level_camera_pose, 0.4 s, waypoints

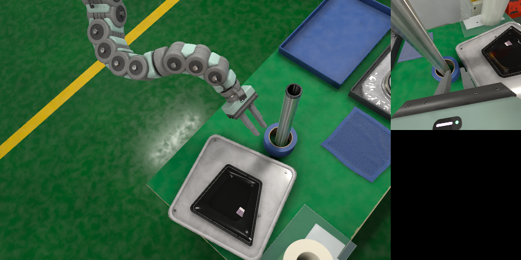R 87 1100 510, 51 73 -46, -67 0 -74, 28. Camera 1213, -10 90 42, 99 12 0
R522775377551573454433500426028

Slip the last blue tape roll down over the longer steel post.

R514763385550573454433500426081
